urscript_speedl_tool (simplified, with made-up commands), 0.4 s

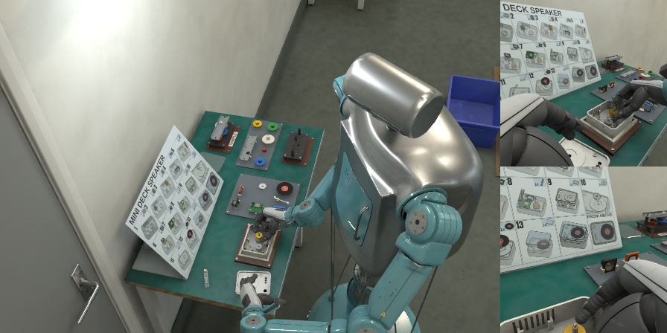R -58 1526 1050, -53 79 -30, -48 0 87, 17, tips 15 25 124, 16 69 126, 7 44 71. L -33 1440 795, 52 67 53, 71 0 -70, 96, tips 15 12 123, 21 -106 124, 4 -106 125. Base. Camera 2367, -4 75 66, 100 6 0

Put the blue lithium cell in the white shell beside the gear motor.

right: speedl(in_tool([0.006, 0.000, -0.008, 0.00, 0.00, 0.00]), a=5)
right: rq_move(210)
right: set_thumb([0.000, 0.000, 0.000])
right: set_index([0.000, 0.000, 0.000])
right: set_middle([0.000, -0.001, 0.005])
left: speedl(in_tool([0.000, 0.000, 0.000, 0.00, 0.00, 0.00]), a=5)
left: rq_move(0)
left: set_thumb([0.000, 0.000, 0.000])
left: set_index([0.000, 0.000, 0.000])
left: set_middle([0.000, 0.000, 0.000])
set_base([0.000, 0.000, 0.000])
